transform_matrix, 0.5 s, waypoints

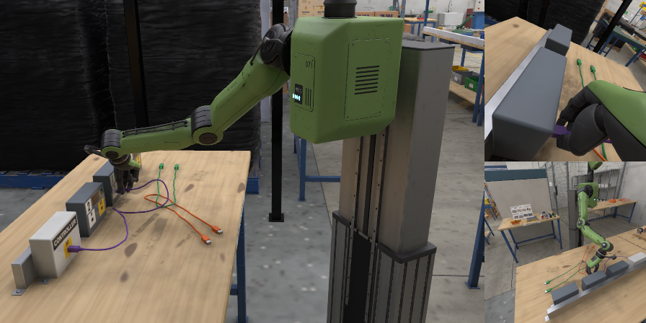R 412 -630 49, 12 -9 -99, -64 -77 -1, 8, tips 13 36 124, 24 59 125, 5 58 125, -10 40 61. Base. Camera 623 785 645, -39 -85 -35, -91 42 -2
matrix: 0.755 -0.644 0.124 0.412 -0.637 -0.765 -0.095 -0.630 0.156 -0.007 -0.988 0.049; gripper: 0.008; thumb: 0.013 0.036 0.124; index: 0.024 0.059 0.125; middle: 0.005 0.058 0.125; ring: -0.010 0.040 0.061
base: 0.000 0.000 0.000

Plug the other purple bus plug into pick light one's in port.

matrix: 0.752 -0.636 0.173 0.428 -0.632 -0.770 -0.086 -0.632 0.189 -0.045 -0.981 0.054; gripper: 0.000; thumb: 0.018 0.064 0.112; index: 0.021 0.044 0.120; middle: 0.005 0.044 0.119; ring: -0.010 0.042 0.056
base: 0.000 0.000 -0.001
